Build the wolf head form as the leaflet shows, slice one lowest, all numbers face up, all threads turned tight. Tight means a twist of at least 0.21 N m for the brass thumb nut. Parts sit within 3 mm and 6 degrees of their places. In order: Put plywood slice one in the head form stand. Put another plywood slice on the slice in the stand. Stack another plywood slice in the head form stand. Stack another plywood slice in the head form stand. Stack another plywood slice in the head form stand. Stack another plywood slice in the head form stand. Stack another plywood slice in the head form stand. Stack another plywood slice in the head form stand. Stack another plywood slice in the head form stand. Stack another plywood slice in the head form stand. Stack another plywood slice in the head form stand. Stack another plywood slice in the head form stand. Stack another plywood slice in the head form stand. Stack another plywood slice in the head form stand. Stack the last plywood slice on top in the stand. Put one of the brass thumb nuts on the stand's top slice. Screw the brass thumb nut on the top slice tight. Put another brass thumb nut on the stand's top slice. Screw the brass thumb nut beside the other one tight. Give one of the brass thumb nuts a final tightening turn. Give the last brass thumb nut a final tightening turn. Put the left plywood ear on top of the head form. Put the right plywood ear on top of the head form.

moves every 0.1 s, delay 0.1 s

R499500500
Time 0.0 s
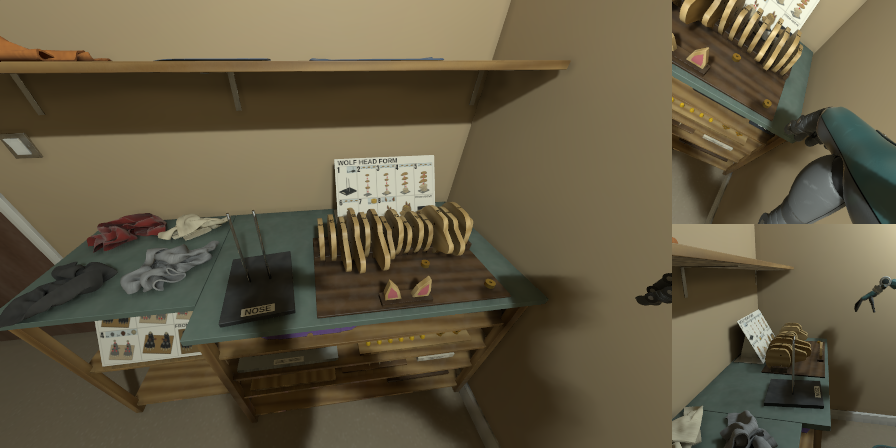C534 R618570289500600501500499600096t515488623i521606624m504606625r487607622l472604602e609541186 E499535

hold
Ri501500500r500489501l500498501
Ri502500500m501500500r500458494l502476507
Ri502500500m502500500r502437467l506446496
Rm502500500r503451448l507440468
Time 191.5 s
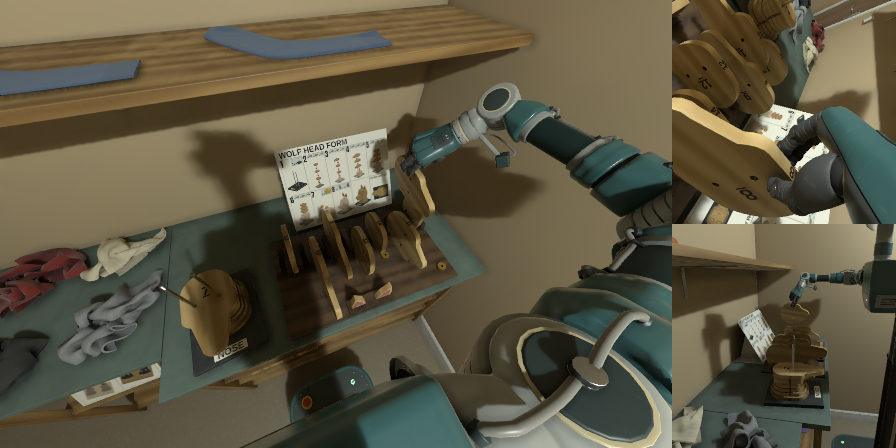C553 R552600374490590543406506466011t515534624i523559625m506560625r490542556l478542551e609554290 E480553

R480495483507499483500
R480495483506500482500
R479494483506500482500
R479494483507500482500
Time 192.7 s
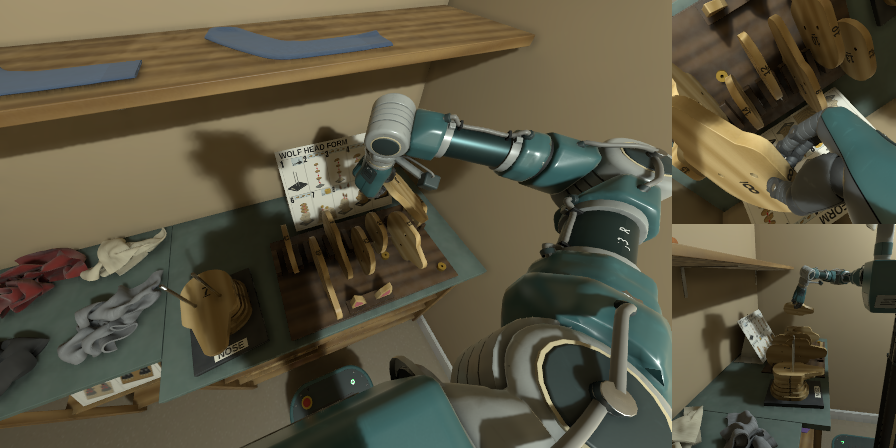C553 R530595356549558565439576477011t515534624i523559626m506559624r490543556l478542551e595553309 E480553

R473500477507500482500e457501532
R472501477506500482500e450493532
R472501476506500482500
R473501476507500482500
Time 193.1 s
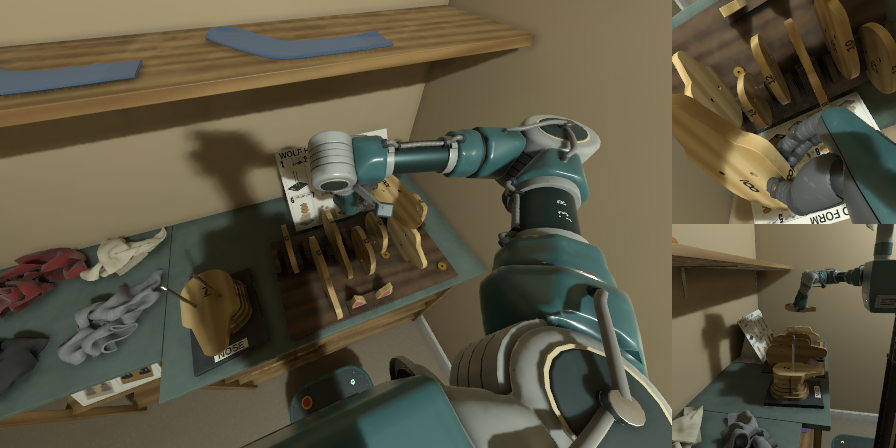C553 R519594346562534570465593487011t515534624i523560626m506559624r490543556l478542551e577552323 E480553

R473503476506500482500e435467520
R474502478506500482500e429453513
R476501480506500483500t499520492i499490496m500494497e431460505
R481501482505500487500e443475499
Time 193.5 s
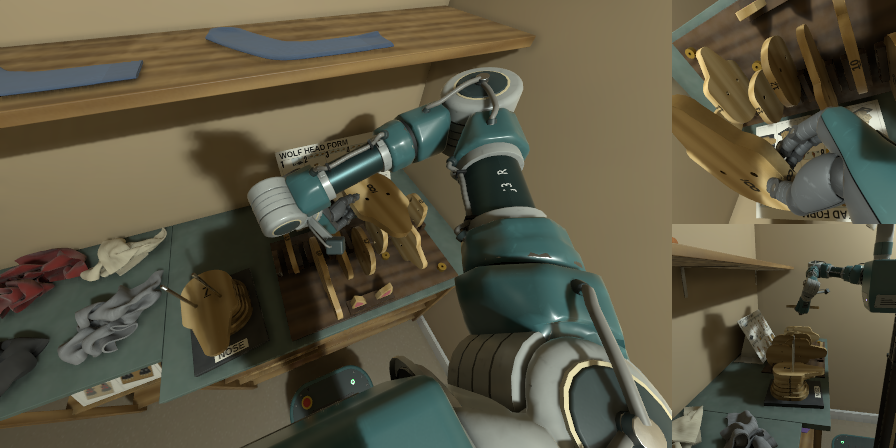C553 R509595338568513573487599495011t515534625i523559625m506559624r490543556l478542551e549541331 E480553

R487500487504501491500e459486497
R493500492502501495500e478493498
hold
hold
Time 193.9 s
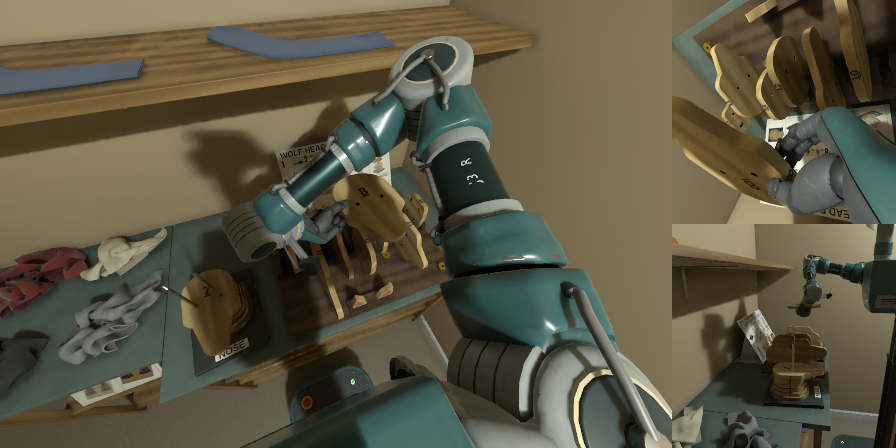C553 R504594333569498572502600501011t515534624i524559625m507560624r490543556l478542551e531533331 E480553

hold
hold
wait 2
R498500499500500499500
hold
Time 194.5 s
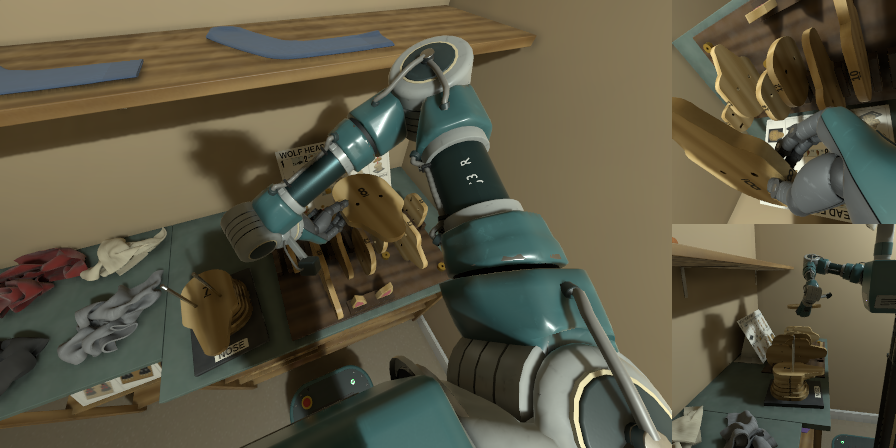C553 R503594333569499572502600500011t515534624i524559625m507560624r490543556l478542551e530533331 E480553

hold
hold
B500502500
B500508500
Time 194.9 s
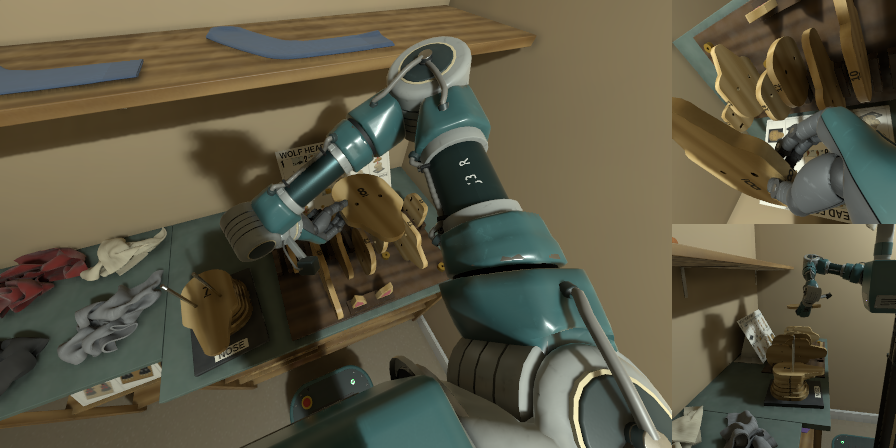C553 R503595333569498572502600500011t515534624i524559625m507560624r490543556l478542551e530533331 E480553

B500516500
R497499497 B499525500
B499533500
B499541500
